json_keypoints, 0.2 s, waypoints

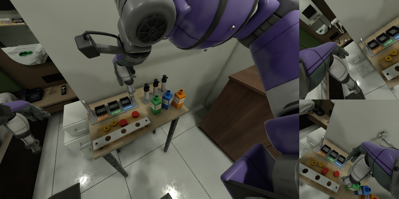R 448 -99 249, 0 0 -100, 100 2 0, 57, tips 15 12 124, 24 83 126, 6 84 125, -10 40 66. L 459 168 184, 0 0 -100, -100 0 0, 96, tips 15 12 123, 21 -106 124, 4 -106 125, -13 -107 122. Base. Head -29 45. Camera 185 -39 450, 62 -34 -70, -48 -88 0
{"right": {"points": [447.9, -99.2, 368.8, 409.6, -99.6, 248.8, 486.3, -98.1, 248.8], "thumb": [15.1, 11.8, 124.3], "index": [23.7, 82.7, 125.6], "middle": [5.9, 84.3, 125.4], "ring": [-9.6, 40.5, 66.2]}, "left": {"points": [459.1, 167.8, 304.2, 401.4, 168.1, 184.1, 517.4, 168.2, 184.4], "thumb": [15.0, 12.0, 123.1], "index": [21.1, -105.7, 124.2], "middle": [3.9, -106.2, 125.3], "ring": [-12.6, -106.9, 121.5]}, "base": [0.0, 0.0, 0.000], "head": [-0.499, 0.781]}

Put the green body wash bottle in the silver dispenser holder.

{"right": {"points": [458.3, -141.7, 337.3, 421.5, -142.7, 217.3, 495.2, -140.0, 217.3], "thumb": [15.2, 11.5, 124.3], "index": [23.8, 82.1, 125.6], "middle": [5.9, 82.8, 125.3], "ring": [-10.6, 40.5, 66.2]}, "left": {"points": [454.4, 179.1, 286.8, 396.6, 179.5, 166.7, 512.6, 179.7, 166.8]}, "base": [-0.1, -0.1, 0.000]}
